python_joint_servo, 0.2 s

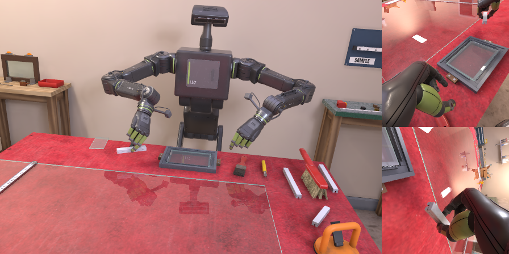R joints 72 39 -76 94 33 -72 24, 616 -221 69, 22 -46 -86, 92 40 1, 5, tips 15 32 124, 17 59 126, 6 44 64, -10 41 57, -22 40 52. L joints 73 58 -79 99 99 -47 13, 499 173 72, -22 -38 -90, -88 47 1, 18, tips 15 -24 125, 15 -70 125, 6 -43 75, -10 -40 66, -21 -39 60. Torso joints 351. Base. Camera 1737 81 593, -93 -7 -35, -10 99 7
right.servo_j([1.259, 0.687, -1.334, 1.632, 0.584, -1.253, 0.426])
right.gripper.move(0.005)
right.move_thumb(0.015, 0.032, 0.124)
right.move_index(0.017, 0.059, 0.126)
right.move_middle(0.006, 0.044, 0.064)
right.move_ring(-0.010, 0.041, 0.057)
right.move_little(-0.022, 0.040, 0.052)
left.servo_j([1.267, 1.021, -1.372, 1.723, 1.722, -0.827, 0.224])
left.gripper.move(0.018)
left.move_thumb(0.015, -0.024, 0.125)
left.move_index(0.015, -0.070, 0.125)
left.move_middle(0.006, -0.043, 0.075)
left.move_ring(-0.010, -0.040, 0.066)
left.move_little(-0.021, -0.039, 0.060)
torso.move(0.351)
base.move(0.000, 0.000, 0.000)

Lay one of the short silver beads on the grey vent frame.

right.servo_j([1.257, 0.741, -1.332, 1.726, 0.675, -1.138, 0.256])
right.gripper.move(0.000)
right.move_thumb(0.018, 0.049, 0.118)
right.move_index(0.019, 0.043, 0.119)
right.move_middle(0.006, 0.045, 0.063)
right.move_ring(-0.010, 0.042, 0.056)
right.move_little(-0.022, 0.041, 0.051)
left.servo_j([1.266, 1.020, -1.372, 1.722, 1.721, -0.827, 0.224])
left.move_index(0.015, -0.070, 0.126)
left.move_middle(0.006, -0.043, 0.074)
left.move_ring(-0.009, -0.040, 0.066)
